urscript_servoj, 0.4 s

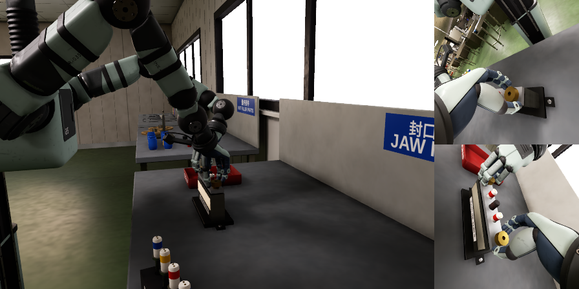R joints 133 19 27 115 8 6 -44, 494 -81 978, 0 0 -100, 75 66 0, 39, tips 13 14 104, 20 65 105, 6 65 105, -8 34 55. L joints 116 5 16 69 -32 -71 -105, 495 82 975, 0 0 -100, 76 65 0, 39, tips 13 -13 105, 20 -65 105, 5 -65 105, -8 -34 55. Torso joints 770. Base. Camera 320 -897 1231, 21 96 -18, 97 -22 -3
servoj([2.3236, 0.3386, 0.4765, 2.0154, 0.1402, 0.1019, -0.7755]) # right
rq_move(132) # right
set_thumb([0.013, 0.014, 0.104]) # right
set_index([0.020, 0.065, 0.105]) # right
set_middle([0.006, 0.065, 0.105]) # right
set_ring([-0.008, 0.034, 0.055]) # right
servoj([2.0211, 0.0861, 0.2724, 1.2085, -0.5583, -1.2396, -1.8272]) # left
rq_move(130) # left
set_thumb([0.013, -0.013, 0.105]) # left
set_index([0.020, -0.065, 0.105]) # left
set_middle([0.005, -0.065, 0.105]) # left
set_ring([-0.008, -0.034, 0.055]) # left
set_torso([0.770])
set_base([0.000, 0.000, 0.0000])

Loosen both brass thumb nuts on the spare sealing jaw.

servoj([2.3529, 0.0217, 0.6313, 2.0468, 0.6977, 0.2345, 0.3420]) # right
set_middle([0.005, 0.065, 0.105]) # right
servoj([1.8877, -0.1149, 0.2033, 0.8914, -0.7882, -1.6718, -2.1853]) # left
rq_move(131) # left
set_middle([0.006, -0.065, 0.105]) # left
set_base([0.000, 0.000, 0.0002])
